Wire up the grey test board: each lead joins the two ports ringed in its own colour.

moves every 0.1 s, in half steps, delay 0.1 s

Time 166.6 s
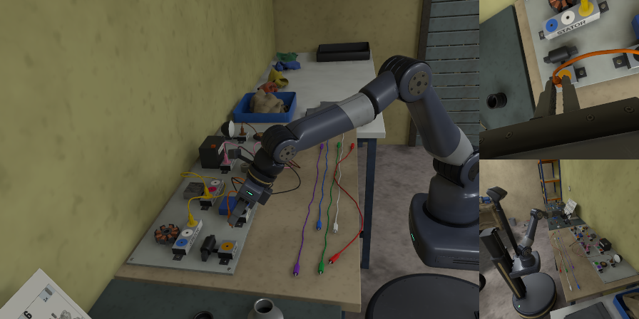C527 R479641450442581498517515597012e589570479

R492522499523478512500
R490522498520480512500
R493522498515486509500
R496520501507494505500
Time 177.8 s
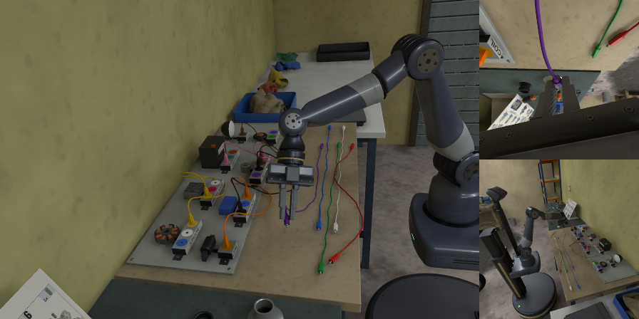C527 R512637449483582446597523505012e601560492

R492492576527480514500
R493494577528478516500
R493492575527478514500
R492492576525480516500
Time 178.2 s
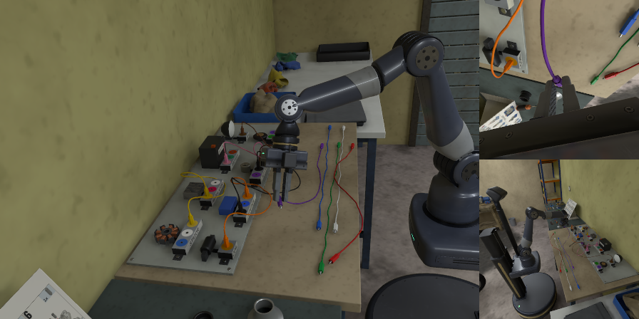C527 R510635466481590460591531527012e603560495

R492494576525480516500
R493494575527478514500
R494494576528478516500
R493494575527480517500
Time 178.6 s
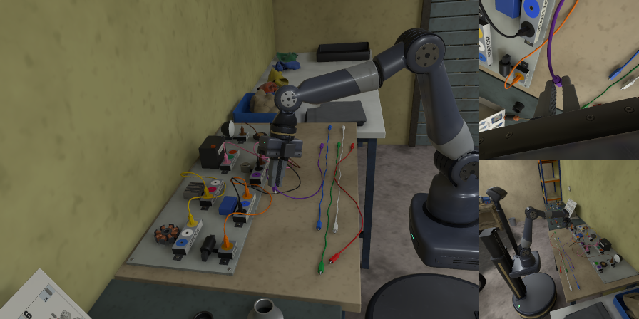C527 R508634482476594475582534547012e605559498

R494494576527480514500
R496494575527478514500
R496494575527478514500
R493494575527478517500
